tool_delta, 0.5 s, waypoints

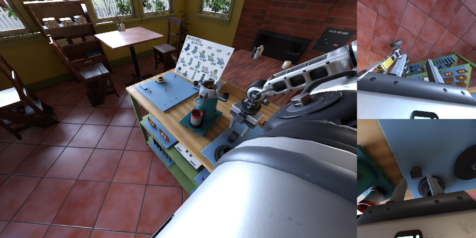R 269 463 367, 0 100 0, 61 0 -80, 52. L -392 340 -2, 0 100 -1, -21 1 98, 52. Base. Head -42 47. Camera 1343, 0 73 68, 100 0 0

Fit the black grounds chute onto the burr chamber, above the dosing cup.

R498500540500500503500 L500500500 B500500500
